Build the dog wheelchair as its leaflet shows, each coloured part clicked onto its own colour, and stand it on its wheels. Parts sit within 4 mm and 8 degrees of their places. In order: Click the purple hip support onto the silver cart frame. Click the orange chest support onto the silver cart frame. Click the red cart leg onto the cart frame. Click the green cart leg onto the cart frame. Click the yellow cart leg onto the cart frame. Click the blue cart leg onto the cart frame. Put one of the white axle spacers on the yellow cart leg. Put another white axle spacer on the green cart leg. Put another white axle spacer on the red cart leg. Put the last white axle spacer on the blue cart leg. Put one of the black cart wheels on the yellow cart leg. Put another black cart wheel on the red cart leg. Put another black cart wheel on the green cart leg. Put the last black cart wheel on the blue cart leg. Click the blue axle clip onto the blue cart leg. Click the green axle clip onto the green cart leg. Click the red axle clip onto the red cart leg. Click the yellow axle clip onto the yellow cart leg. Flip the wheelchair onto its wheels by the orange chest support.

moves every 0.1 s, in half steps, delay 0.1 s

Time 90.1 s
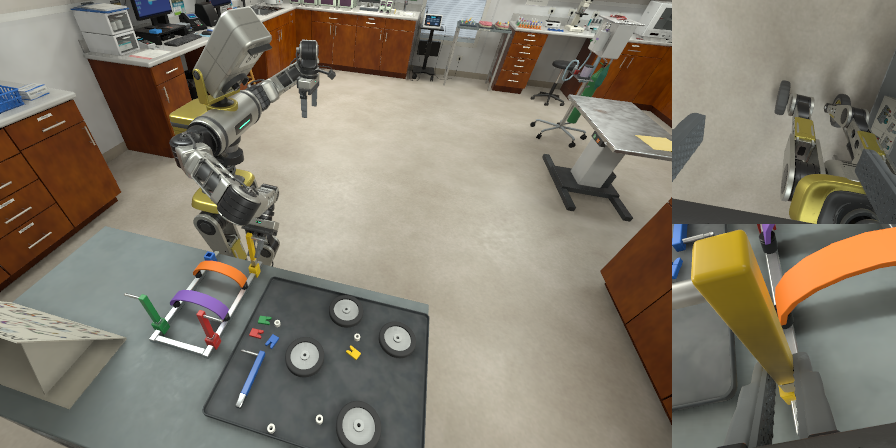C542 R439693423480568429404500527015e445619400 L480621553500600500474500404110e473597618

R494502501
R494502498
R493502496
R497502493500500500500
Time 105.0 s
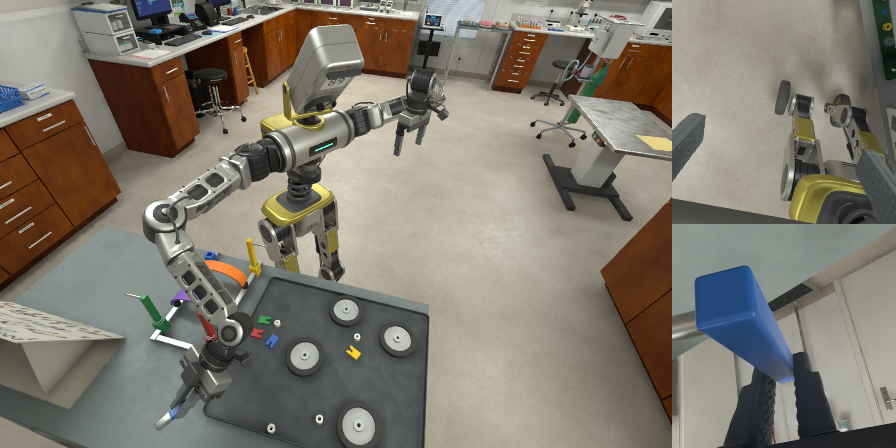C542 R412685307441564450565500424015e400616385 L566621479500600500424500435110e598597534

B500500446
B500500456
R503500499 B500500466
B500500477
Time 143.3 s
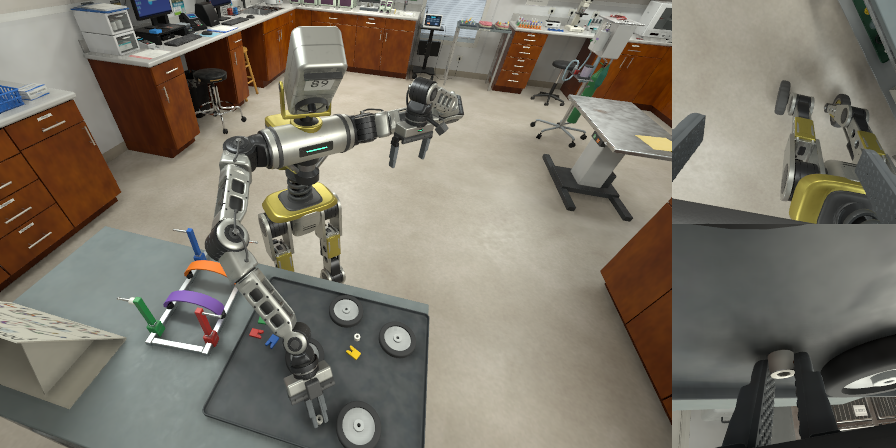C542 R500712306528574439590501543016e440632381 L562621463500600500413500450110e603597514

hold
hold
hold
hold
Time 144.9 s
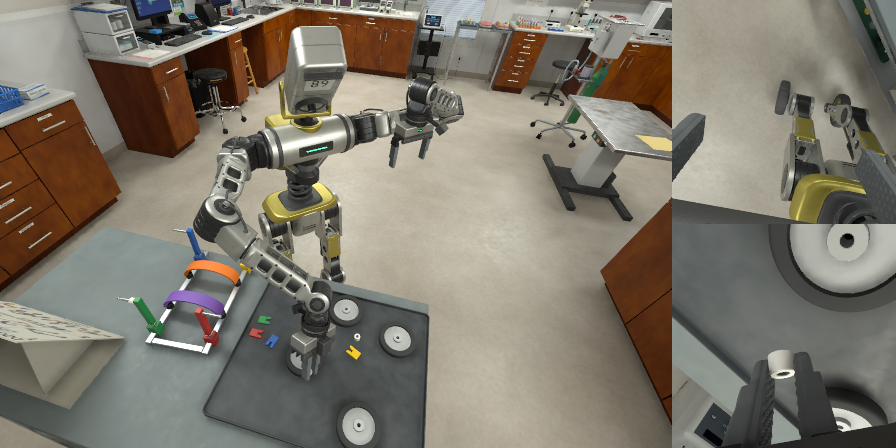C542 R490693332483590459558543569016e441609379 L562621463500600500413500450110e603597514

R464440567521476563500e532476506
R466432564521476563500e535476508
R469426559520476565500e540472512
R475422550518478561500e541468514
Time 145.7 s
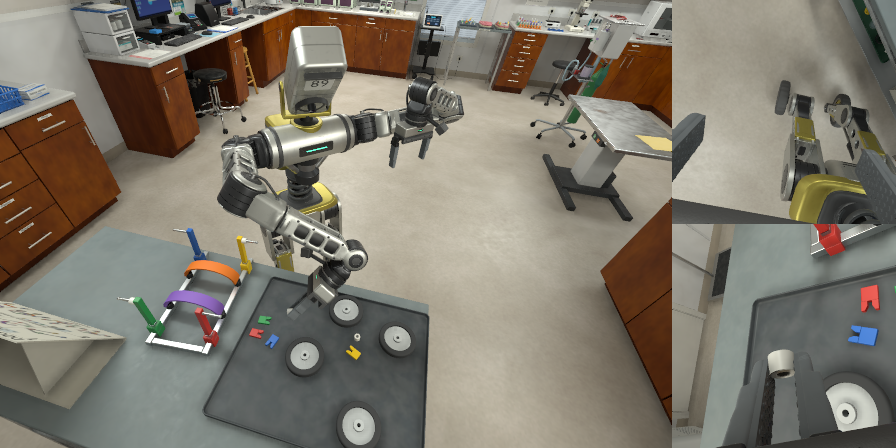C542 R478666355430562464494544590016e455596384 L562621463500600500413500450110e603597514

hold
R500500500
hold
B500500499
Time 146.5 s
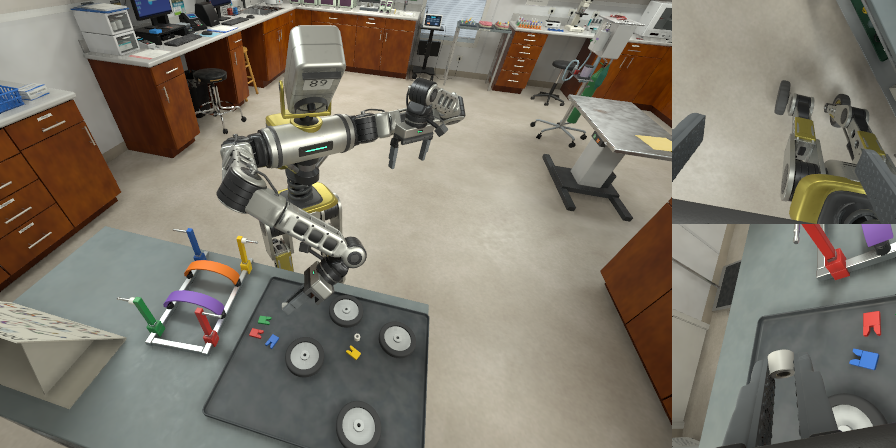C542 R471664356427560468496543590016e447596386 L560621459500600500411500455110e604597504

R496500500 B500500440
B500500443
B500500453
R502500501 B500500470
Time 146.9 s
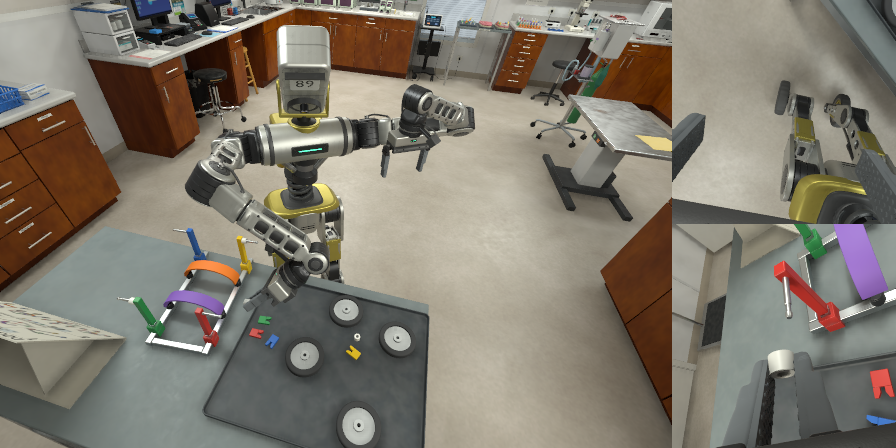C542 R447664358422560482513543589016e430596393 L553621444500600500404500471110e605597482

R504500500 L501500503 B500500488
L502500504
hold
hold
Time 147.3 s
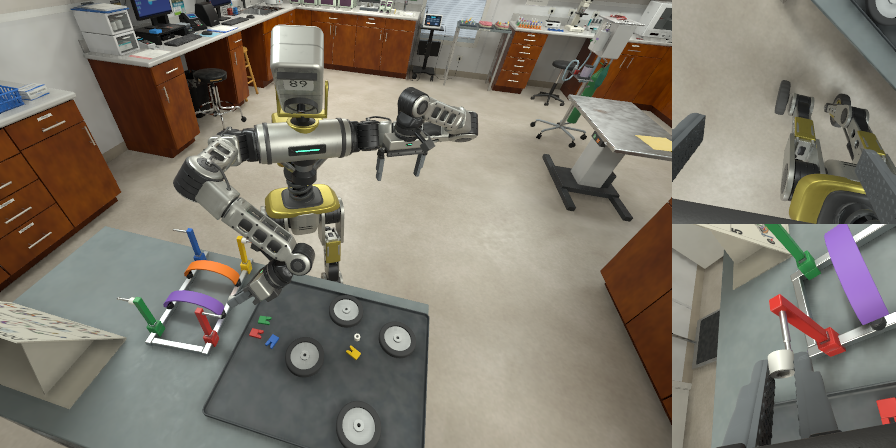C542 R442664360421560485516543589016e428596394 L552621442500600500403500475110e605597480

hold
hold
hold
R500498500501498498500
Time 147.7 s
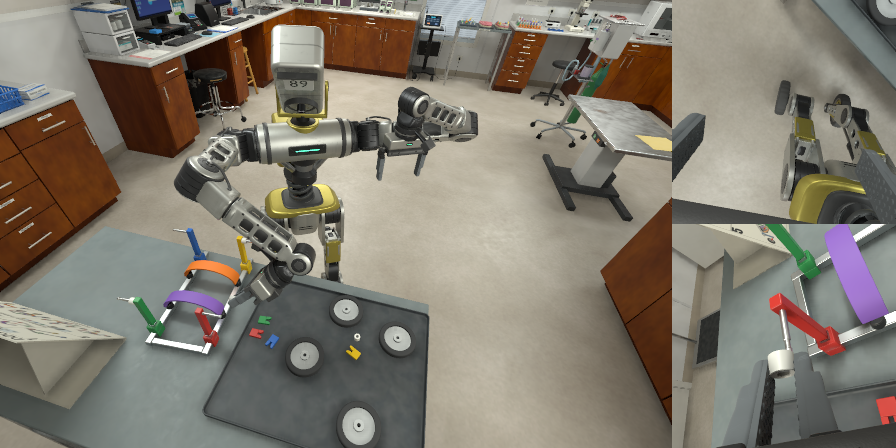C542 R442664360421560485516543589016e428596394 L552621442500600500403500475110e605597480

hold
hold
hold
hold
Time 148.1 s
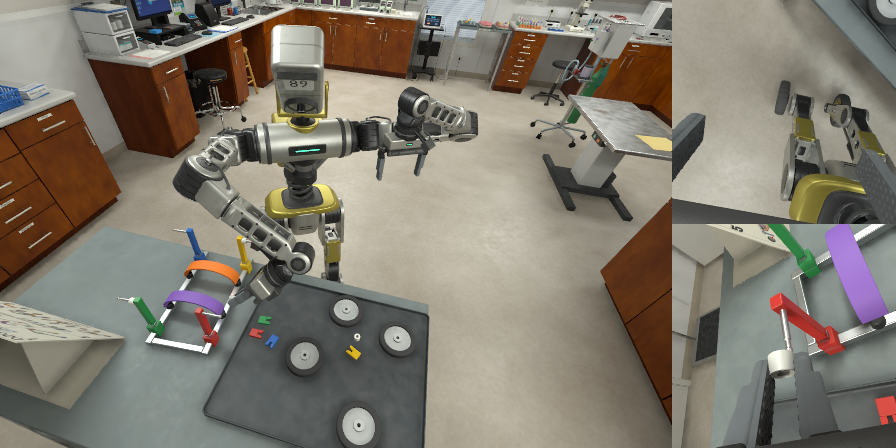C542 R442664360422561485515542589016e428596394 L551621442500600500403500475110e605597480

hold
hold
R494512494
R489526491
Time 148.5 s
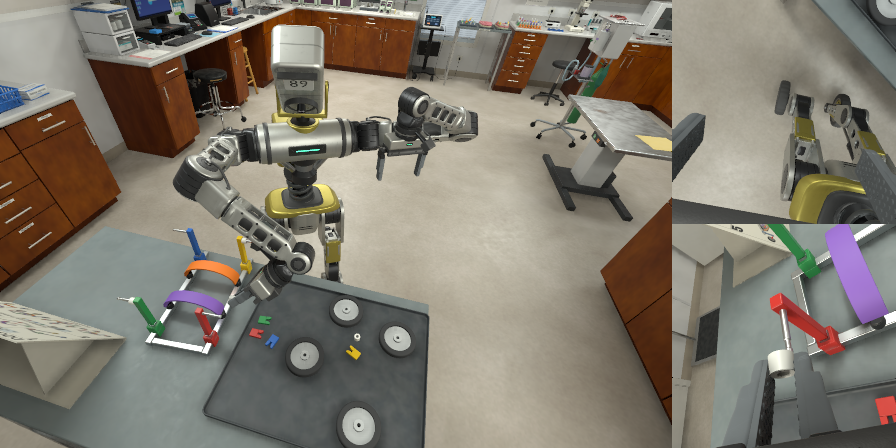C542 R442664360422561485515542589016e428596394 L551621442500600500403500475110e605597480

R487540487
R488548482
R489544484
R489534488
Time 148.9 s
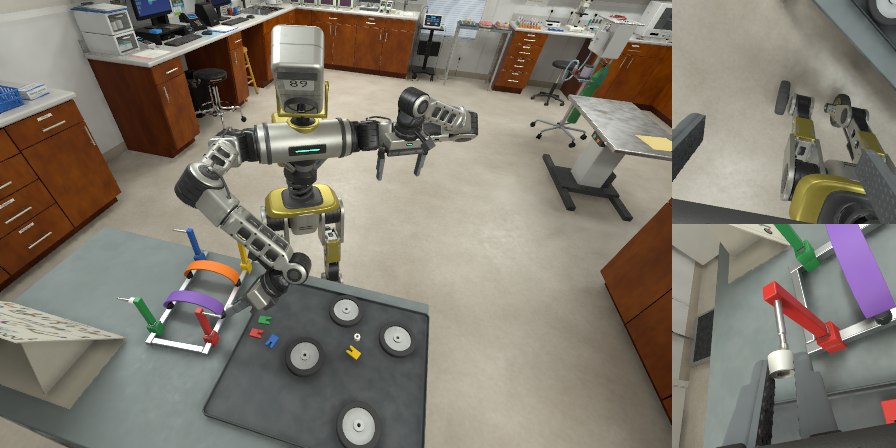C542 R439673356422561485515542589016e428602392 L551621442500600500403500475110e605597480

R490522493
R491514496
R491506499
R490502501
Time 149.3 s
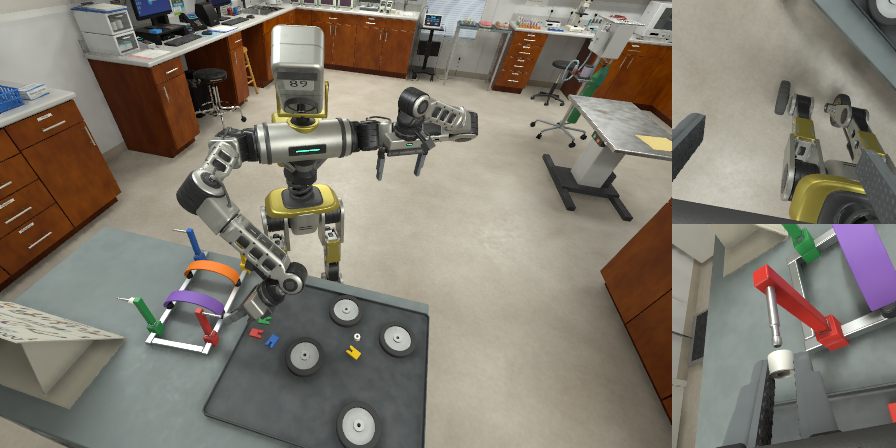C542 R437677355422561485515542589016e427604392 L551621442500600500403500475110e605597480

R490500501
R490500501
R492500502
R492500502
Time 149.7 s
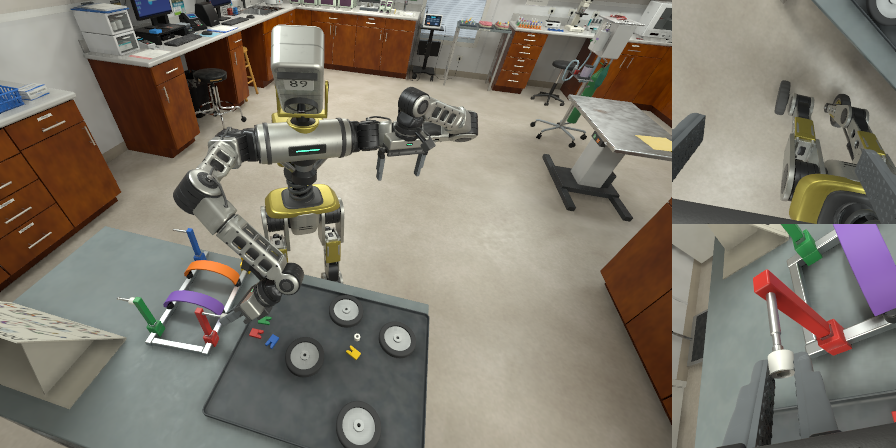C542 R435677355422561484515542589016e425604392 L552621442500600500403500475110e605597480

R492502502
R492502502
R492502502
R490500501
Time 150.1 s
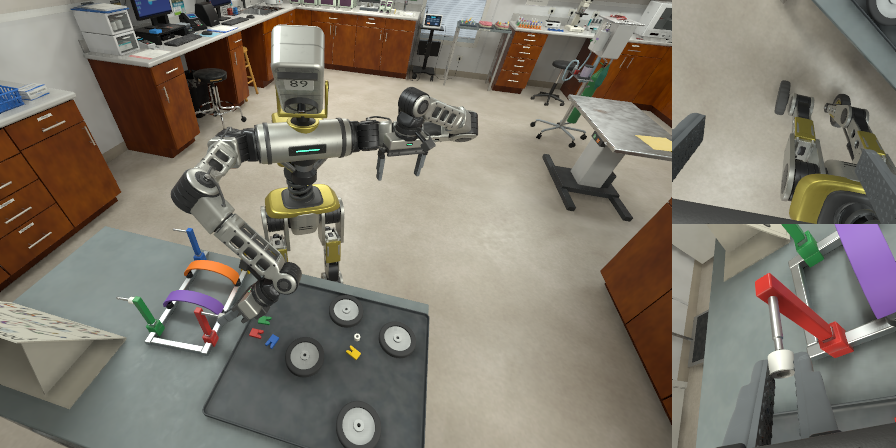C542 R434677355422560484515543589016e424603392 L552621442500600500403500475110e605597480

R486502503
R482502505
R485502505
hold
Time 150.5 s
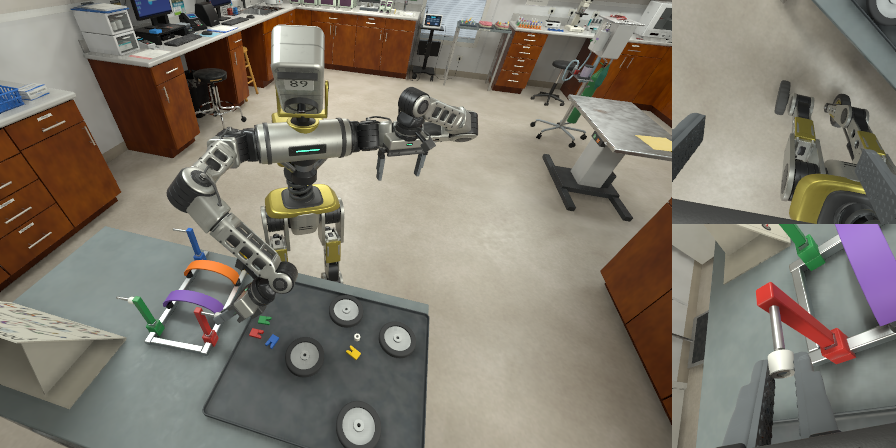C542 R431677356422560484515543589016e422602392 L552621442500600500403500475110e605597480

hold
hold
R486502503500502500500
R472502506
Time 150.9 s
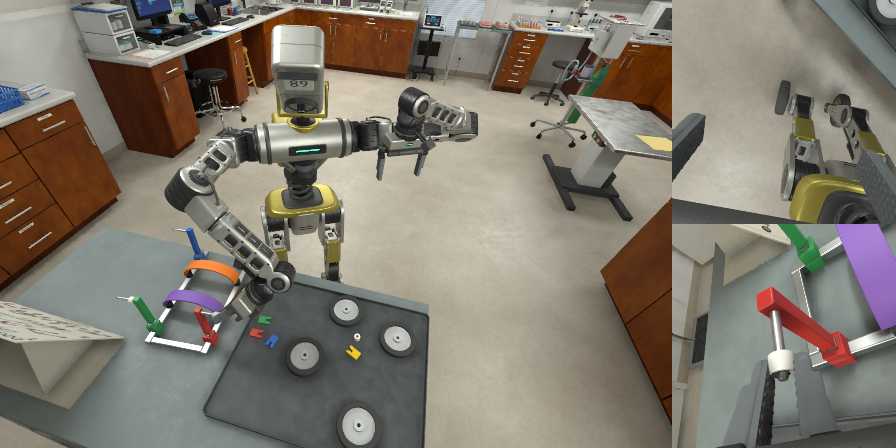C542 R430677356422560484515543589016e421602392 L552621442500600500403500475110e605597480

R465502506500502500500
R468502505
R475502505
R483502504
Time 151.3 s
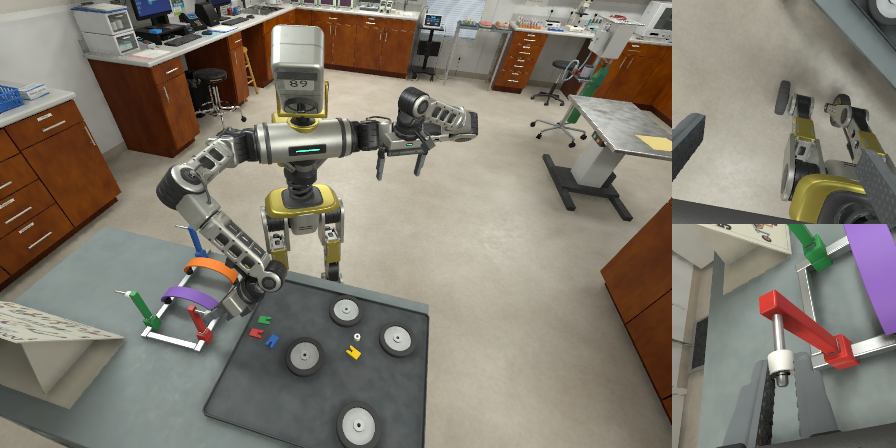C542 R424677357422560485516543589016e415601393 L552621442500600500403500475110e605597480

R492502502
hold
hold
hold
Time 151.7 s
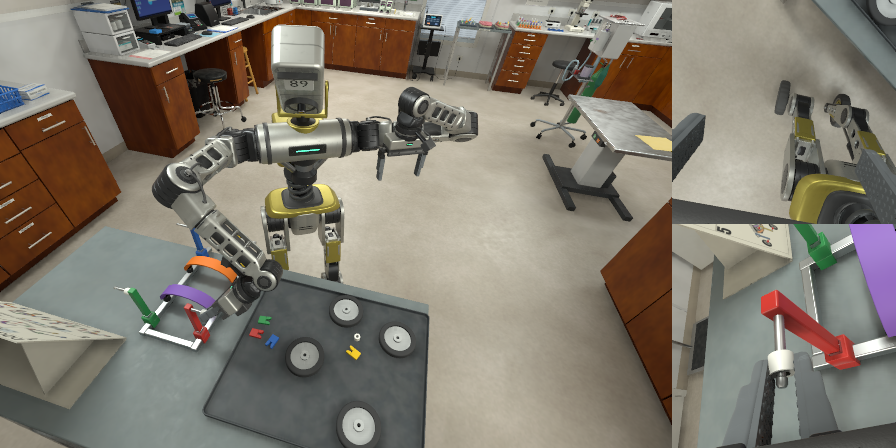C542 R422677358422560485516543589016e415601393 L552621442500600500403500475110e605597480

R499502502501500498512
hold
hold
hold
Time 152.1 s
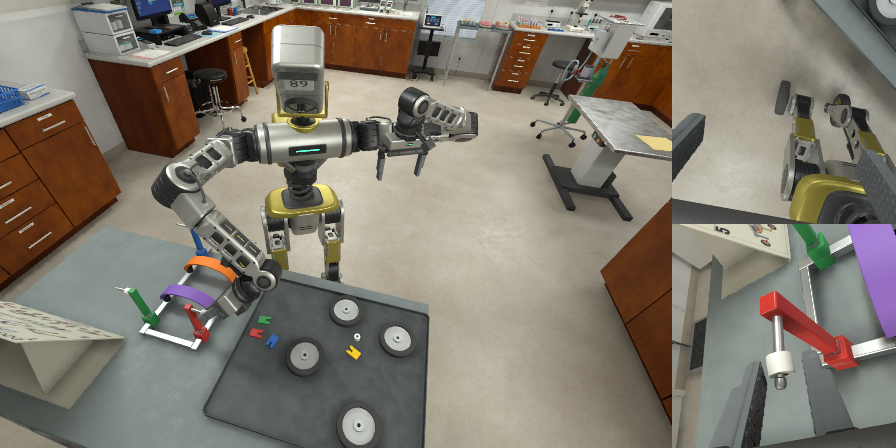C542 R422678358422561486516542589028e414601393 L551621442500600500403500475110e605597480

R501500498
R508498495500504500500
R515498495500510500500
R519498496500514500500
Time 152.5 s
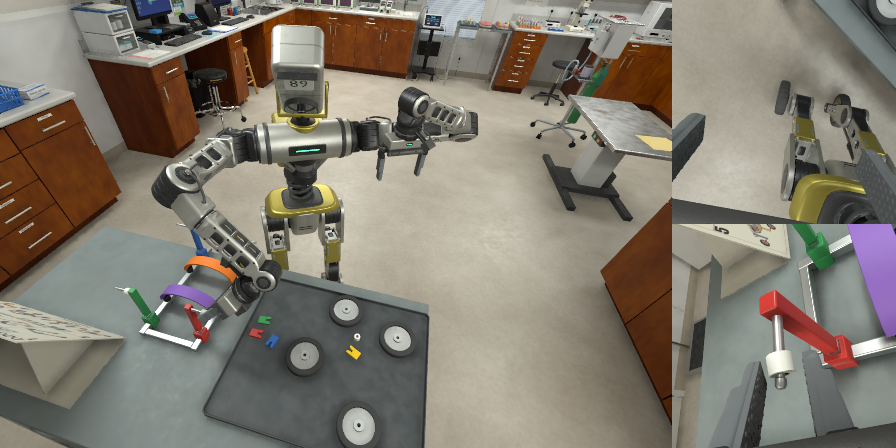C542 R423678357422561487518542589028e416602393 L551621442500600500403500475110e605597480

R517500496500512500500
R511500498500508500500
hold
hold
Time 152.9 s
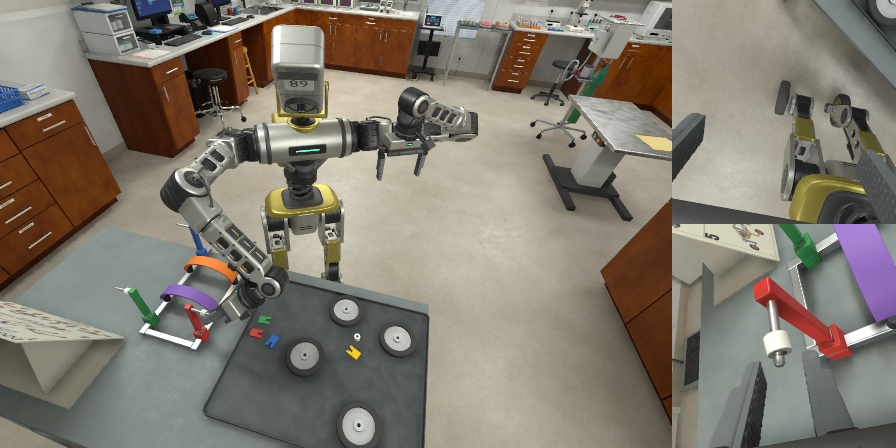C542 R426677357421561493525542587028e419603392 L551621442500600500403500475110e605597480

R500500500500500500485
hold
hold
R491500503
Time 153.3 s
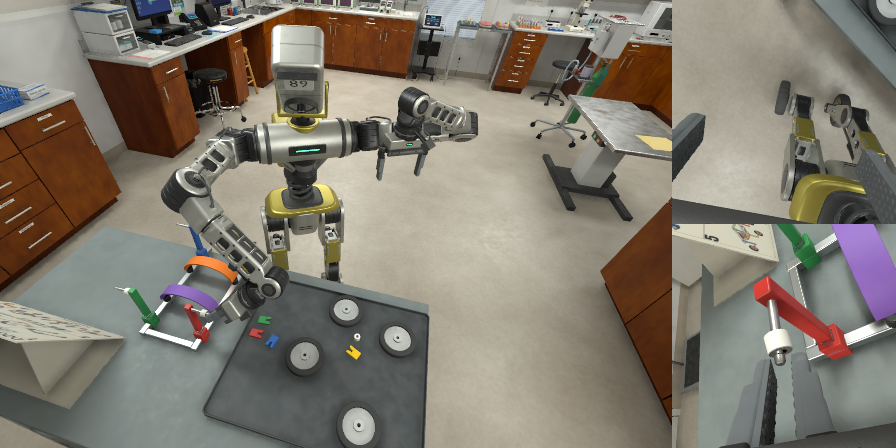C542 R426677357421561494525542587013e419603392 L551621442500600500403500475110e605597480

R478500508
R471500508
R471500508
R475500505
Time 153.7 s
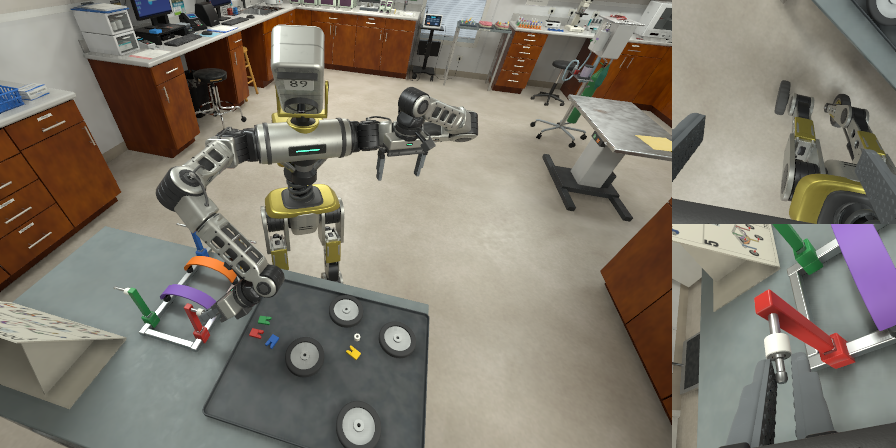C542 R421677358421561494525542587013e414602393 L551621442500600500403500475110e605597480

R482500505
R491500503
hold
hold
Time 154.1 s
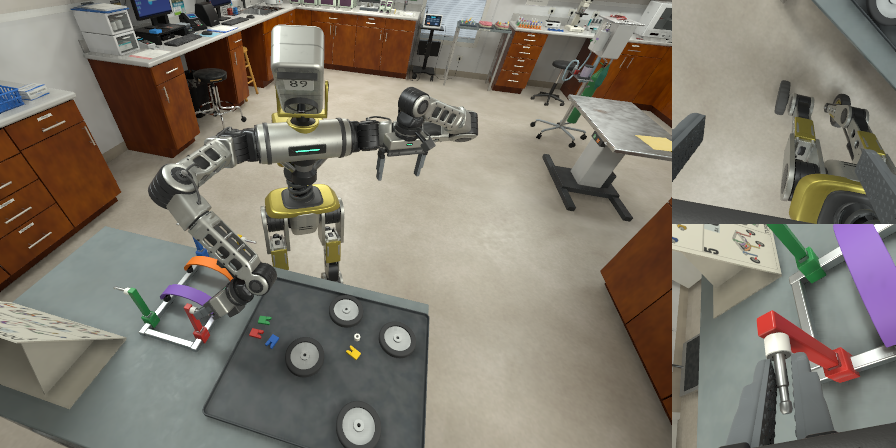C542 R418677359421561493525542587013e412602394 L551621442500600500403500475110e605597480

hold
hold
hold
R498500499500500500521
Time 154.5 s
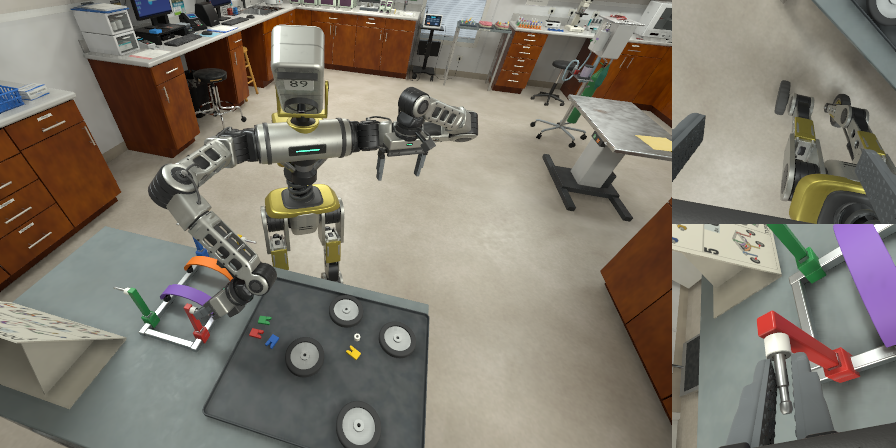C542 R418677359421561494525542587013e412602394 L552621442500600500403500475110e605597480

hold
hold
hold
R506496502
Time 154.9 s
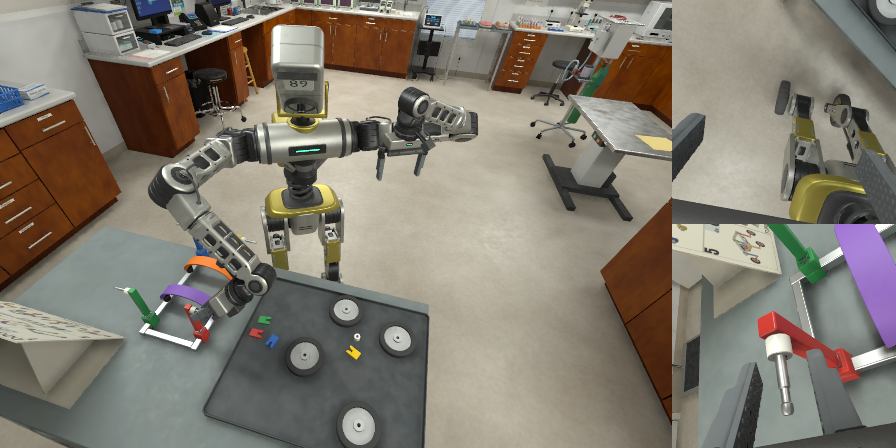C542 R418677359421561494525542587034e412602394 L551621442500600500403500475110e605597480

R519486503
R544480505498500496500
R577484507496502488500
R604502508493502474504
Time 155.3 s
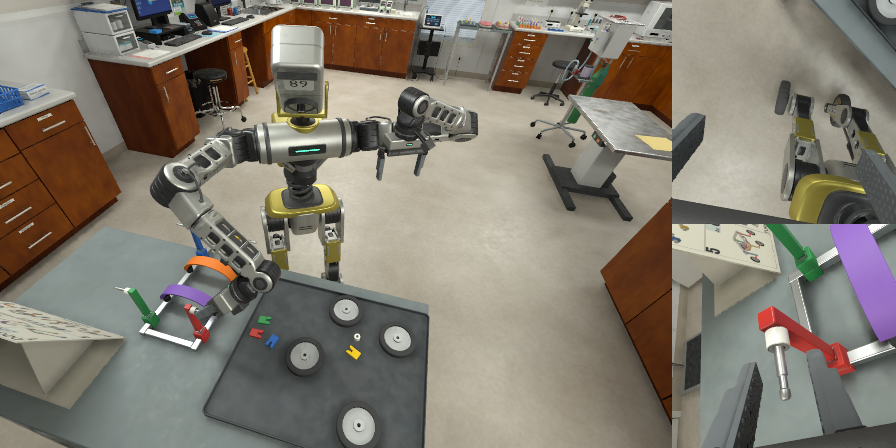C542 R425674360422563493526543587034e416600393 L551621442500600500403500475110e605597480

R623530508490504460500e539508494
R630550508490506453500e537518495
R634554506489506450500e534524496
R637552505488506449500
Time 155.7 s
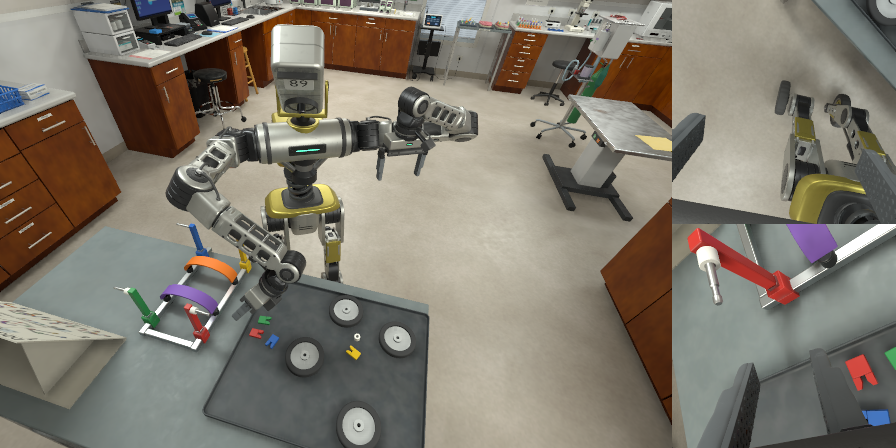C542 R452681361444582490541538582038e425604392 L551621442500600500403500475110e605597480

R638548503489506447500
R639544502489506447500
R643538499488506449500
R644534498486504448500
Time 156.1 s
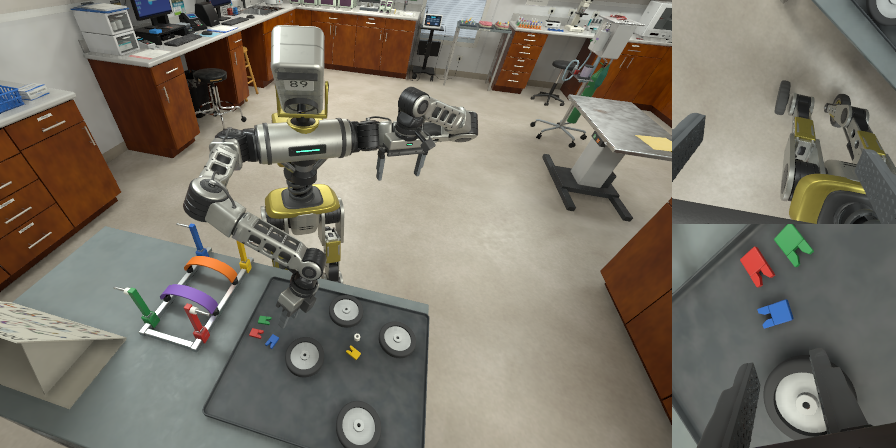C542 R482691362477596484558526577038e433612392 L551621442500600500403500475110e605597480

R644530498487504446500
R640526497486506448500
R634522496486506451500
R612520496489504457500
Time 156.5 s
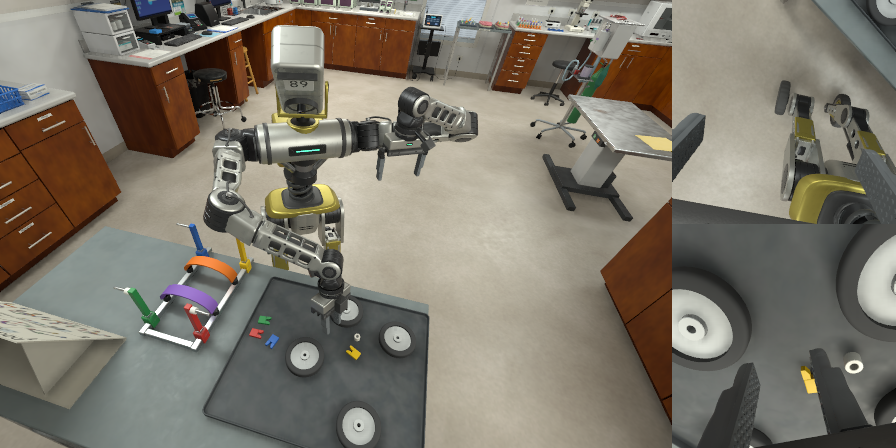C542 R513697362513596475568510572038e442620393 L551621442500600500403500475110e605597480

R573520497492502471500
R537516498495500485500e520514506
R514510497497500493500
R502502497
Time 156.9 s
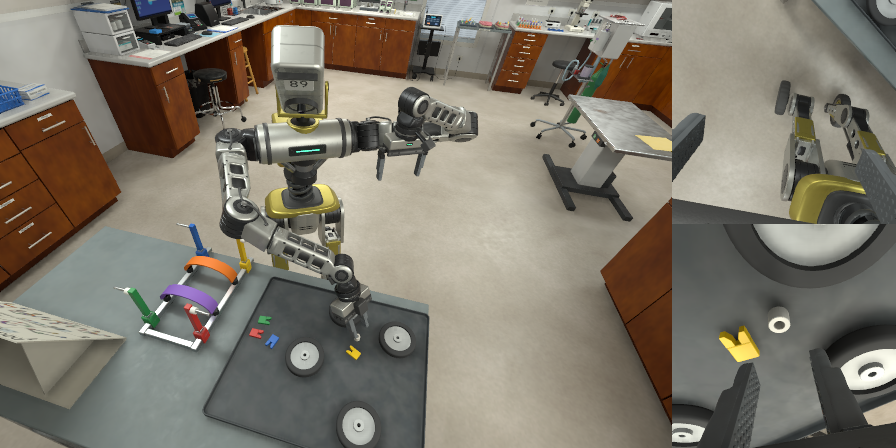C542 R527701361529591471570500571038e446624395 L551621442500600500403500475110e605597480

hold
hold
R499514502500500500491
R499528502
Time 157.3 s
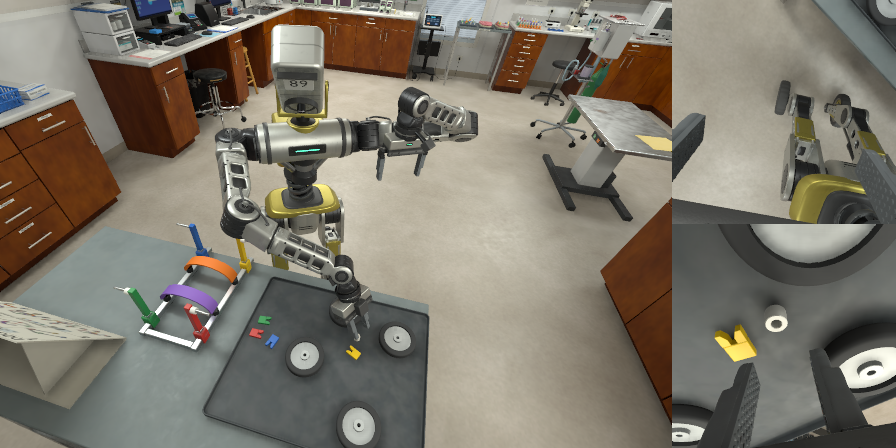C542 R527701361530591470570500571038e446625395 L551621442500600500403500475110e605597480

R499540502
R497544501
R497538501
R500524500
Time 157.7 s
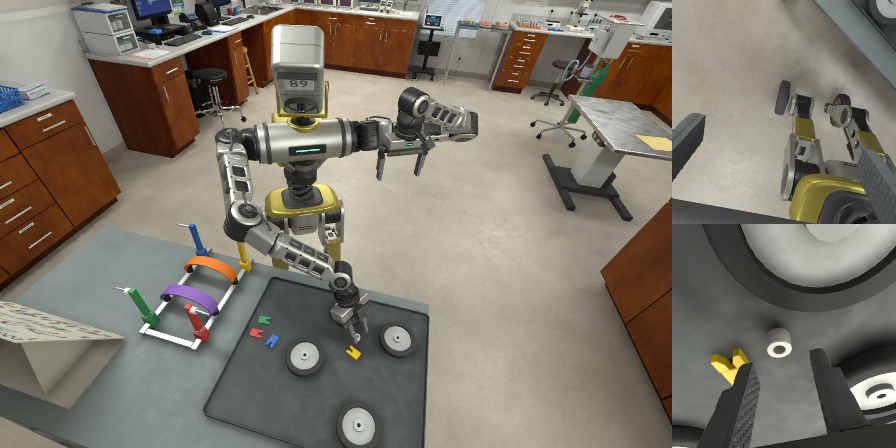C542 R527710361530591470570500571029e447630396 L551621442500600500403500475110e605597480

R500512500
hold
hold
R500500500500500500471
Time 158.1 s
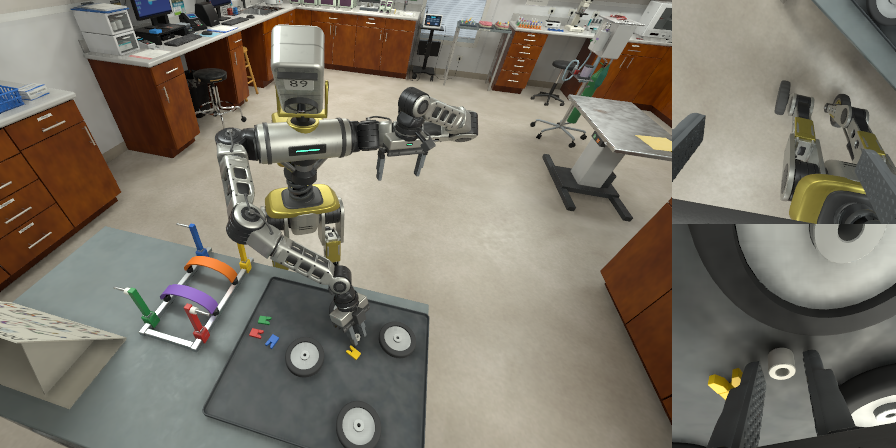C542 R527713361530591470570500571029e448631396 L551621442500600500403500475110e605597480

hold
hold
hold
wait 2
R500484500
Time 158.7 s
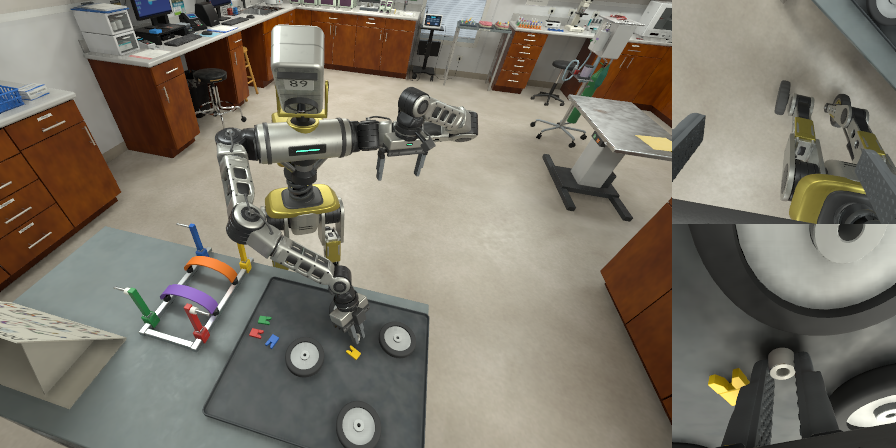C542 R527713361530591470570500571017e448631396 L551621442500600500403500475110e605597480

R496468502503502499500
R472454513509510497500
R446450529519520493500
R415452543530532491500
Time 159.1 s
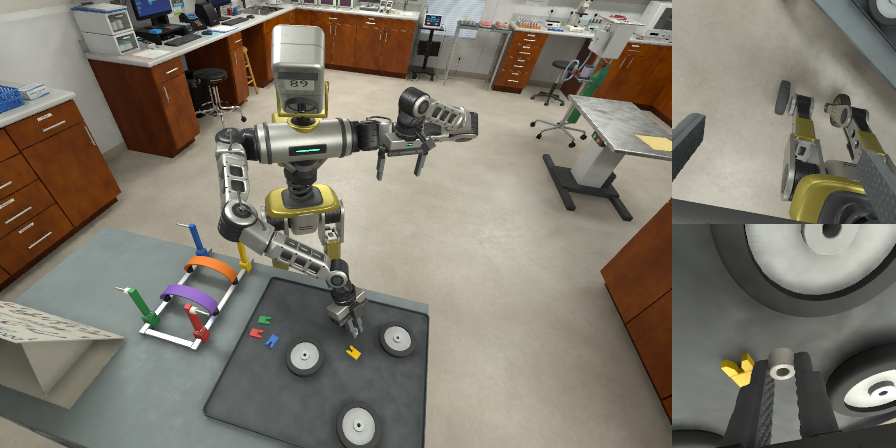C542 R521704364530592474575494565017e439625393 L552621442500600500403500475110e605597480

R394460553538540489500
R384466558544542488500e367478500
R382468562545544486500e363478514
R383468563545546486500
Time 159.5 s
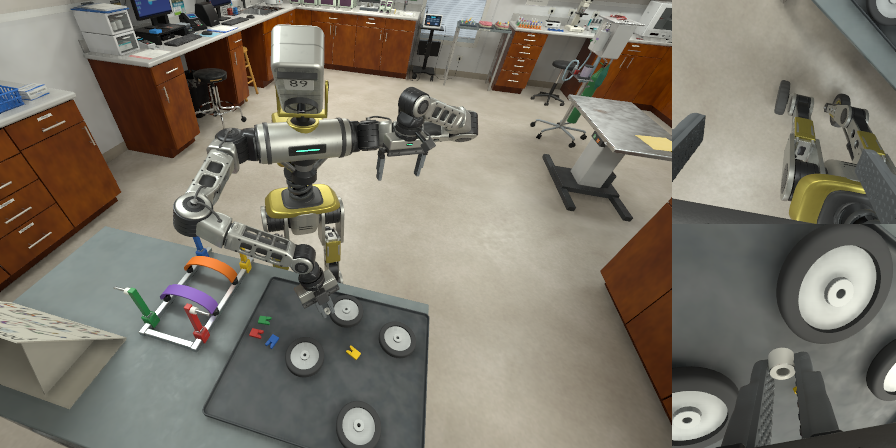C542 R497695376534594492589470534017e411620393 L551621442500600500403500475110e605597480

R383470563544544488500
R382468562544544488500
R382468562545544486500
R384470561546546487500
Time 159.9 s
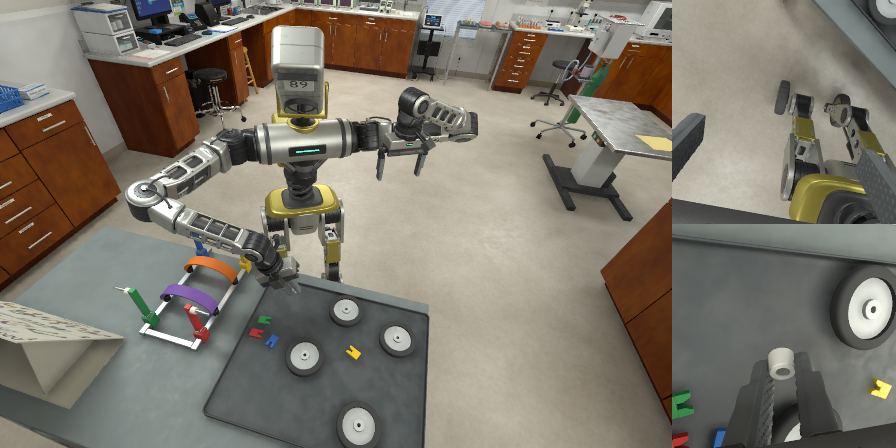C542 R472688390544589508590457491017e381619406 L551621442500600500403500475110e605597480

R386470559546546487500
R386470559545544486500
R384472561545544486500
R383472560545544486500
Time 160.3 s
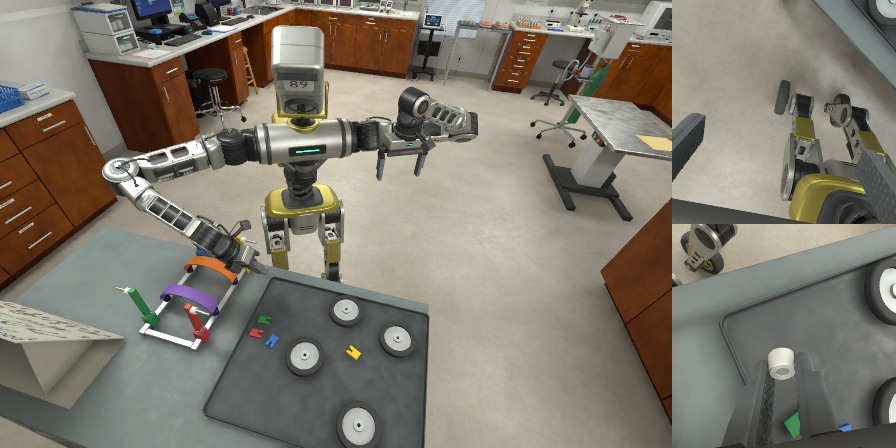C542 R447682402558579519575458448017e359618433 L551621442500600500403500475110e605597480

R384470558545546486500
R385470557545546486500
R385470557545544486500e483486637
R384470554545544486500e498488625
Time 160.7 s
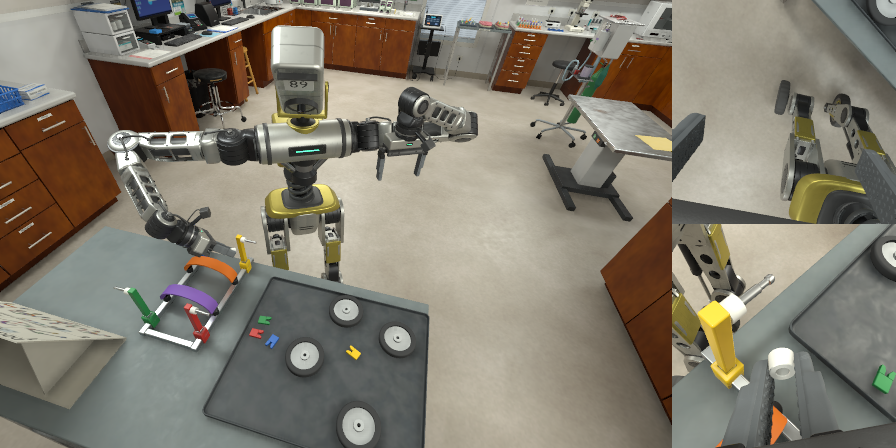C542 R422675415572566520547474416017e351614464 L551621442500600500403500475110e605597480

R384472554545546486500e509484608
R383472553546546487500e514482592
R383472553547546485500e517480577
R383474553546548484500e517480559
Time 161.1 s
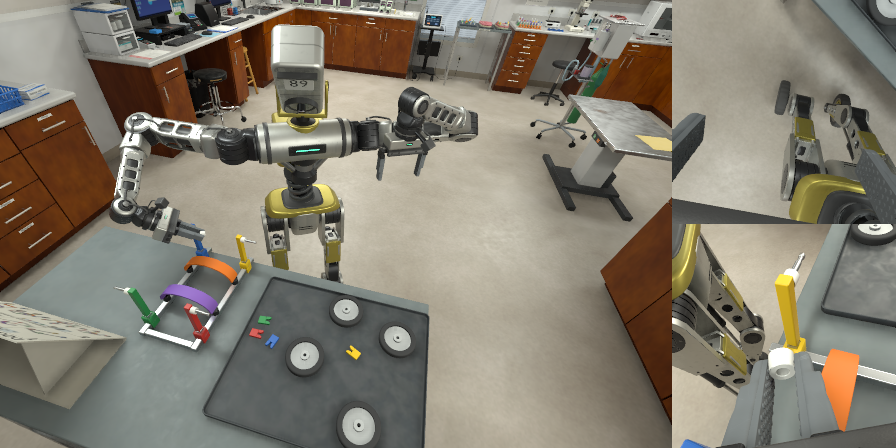C542 R397668426585552512513502401017e354611485 L552621442500600500403500475110e605597480

R383476553546548484500e514476540
R388478549545544486500e511476524
R398482544541540488500e507480512
R424492532531532492500e502490504
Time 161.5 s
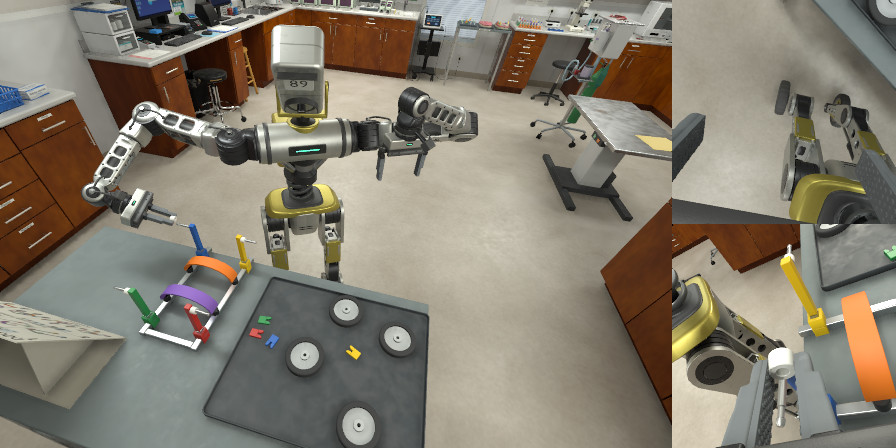C542 R373664436591541497483533407017e356606491 L551621442500600500403500475110e605597480

R454500520520522494500
R480502509509510497500
hold
hold
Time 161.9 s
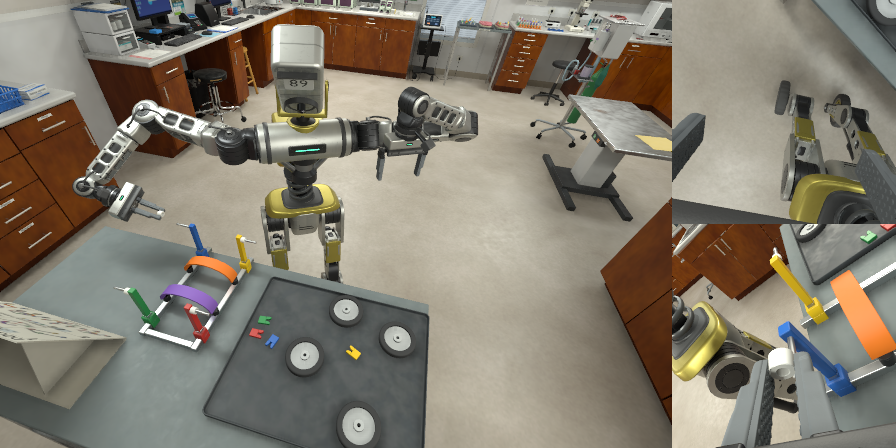C542 R367663439592538492475542413017e356606491 L551621442500600500403500475110e605597480

R504514505
R508528510
R510540514
R512546515
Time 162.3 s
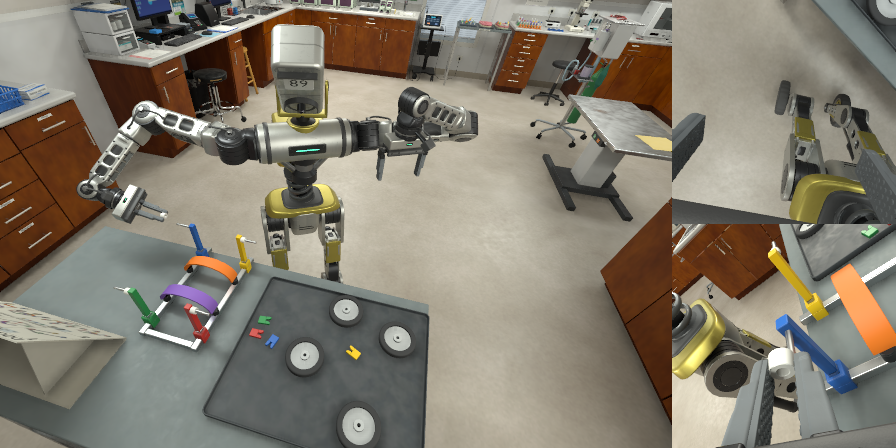C542 R369669441592538492475542413017e356607491 L551621442500600500403500475110e605597480

R512542515
R510534511
R508524505
R508514503
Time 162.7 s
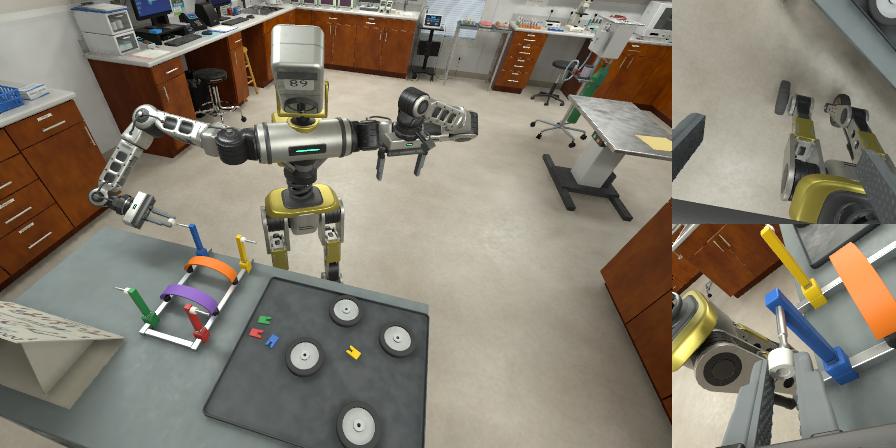C542 R371676443592539492475542413017e356609491 L551621442500600500403500475110e605597480

R509506501e501508506
R510502499
R511500498
R509500497
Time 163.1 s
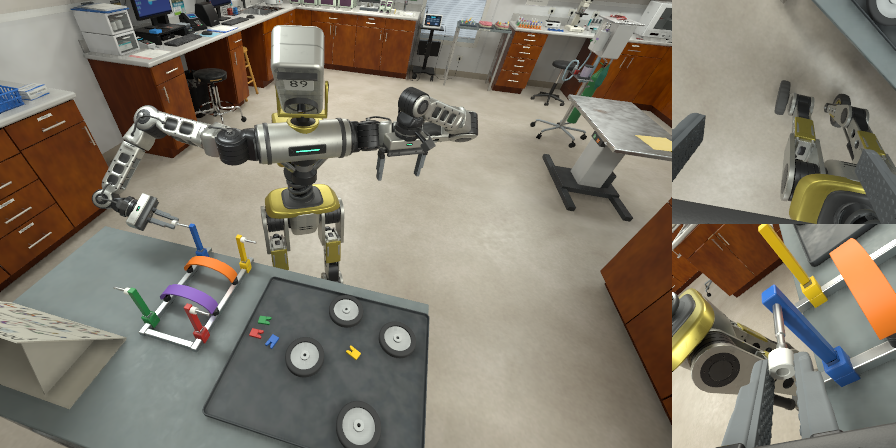C542 R373677443592539492475542413017e356610492 L551621442500600500403500475110e605597480

R508500498501500498500
R507500500
R507502500
R507502500
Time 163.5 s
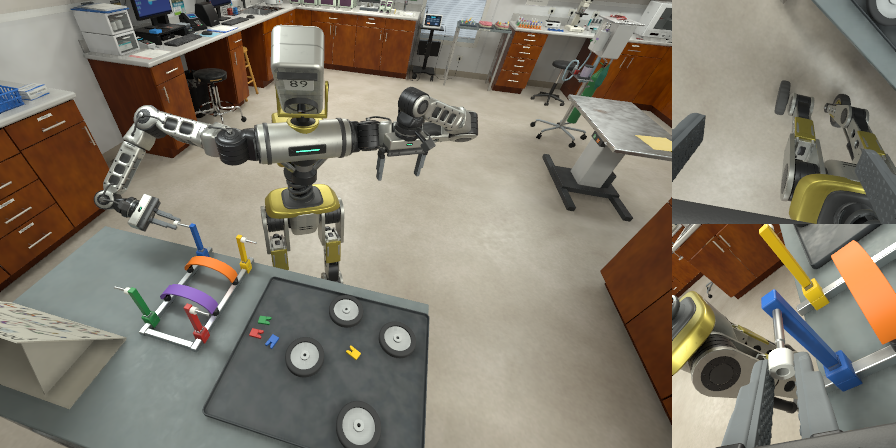C542 R375677442592538492475542413017e356610492 L551621442500600500403500475110e605597480

R507502500
R509500497
R513500494
R518500495
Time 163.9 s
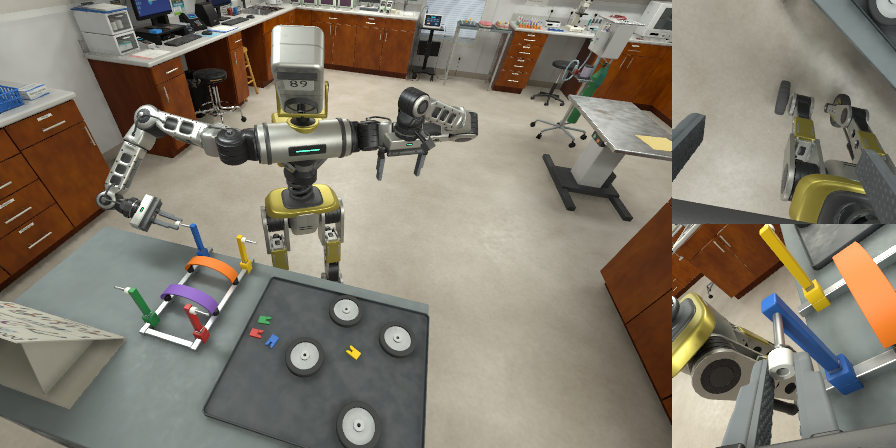C542 R377677442592538492475542413017e356609492 L551621442500600500403500475110e605597480

R512502496
hold
hold
hold
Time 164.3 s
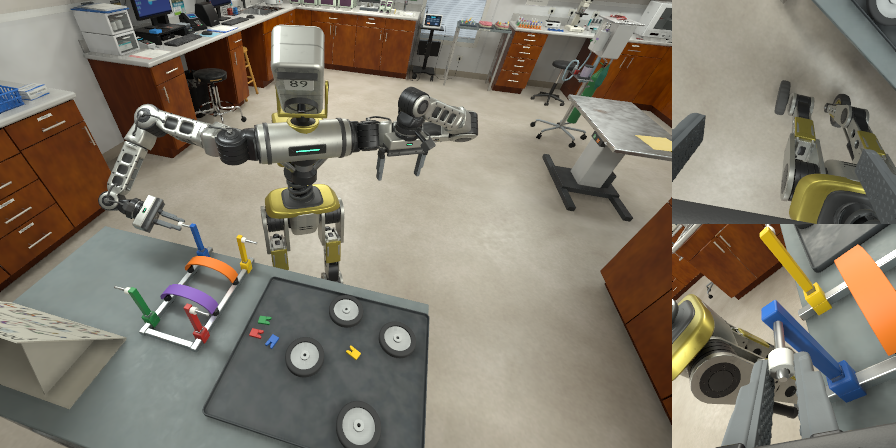C542 R379677441592538492475542413017e356609492 L551621442500600500403500475110e605597480

hold
R512502496
R524502492499502502500
R530500491
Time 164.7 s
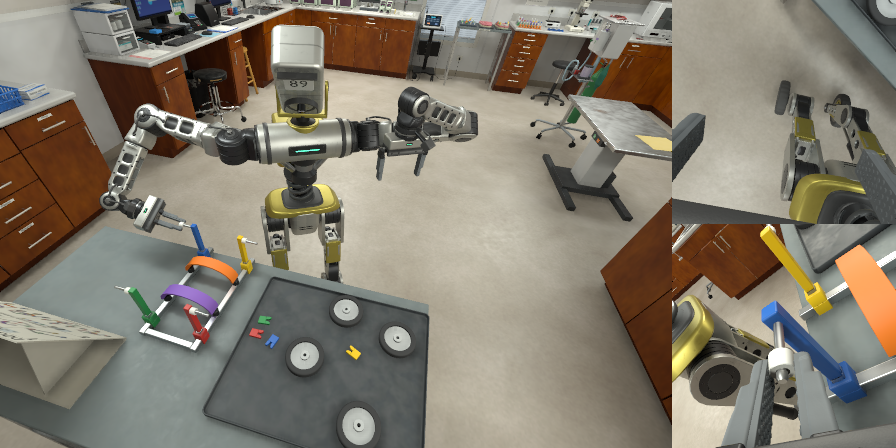C542 R381677441592538492475542413017e357609493 L551621442500600500403500475110e605597480

R528500490
R522500492
R515502495
hold
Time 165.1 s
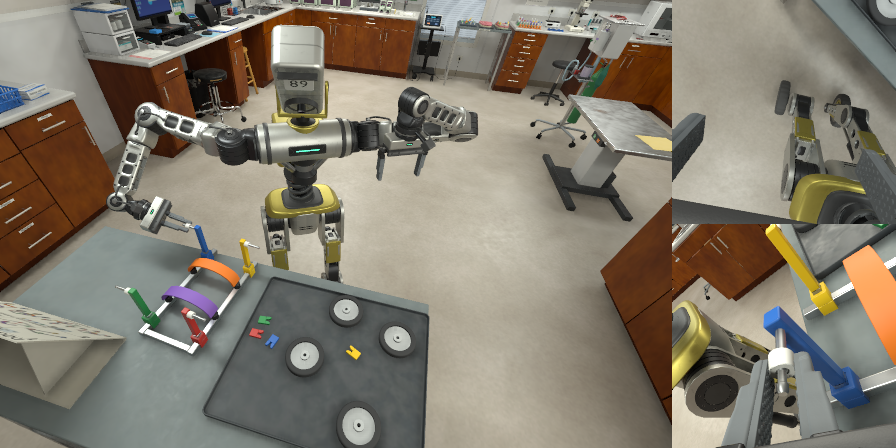C542 R386677439592538491474542413017e357608493 L551621442500600500403500475110e605597480

R503502499
hold
hold
hold
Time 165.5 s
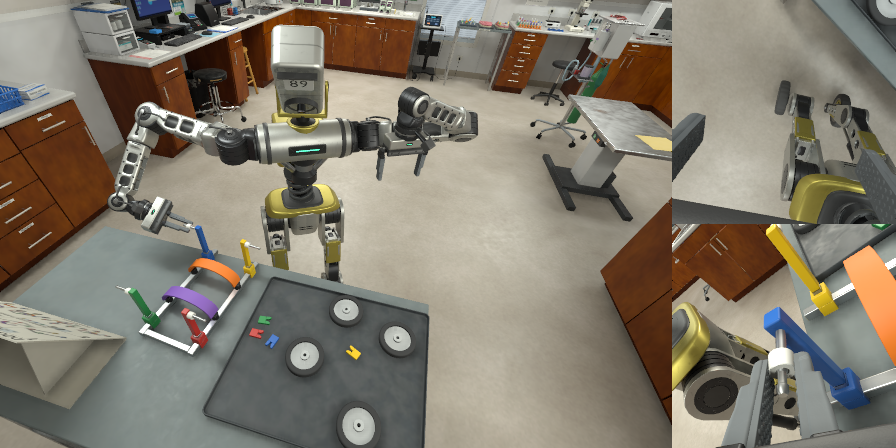C542 R386677439592538491474542413017e357608493 L551621442500600500403500475110e605597480

hold
R501502498502500501512
Re501506503
hold
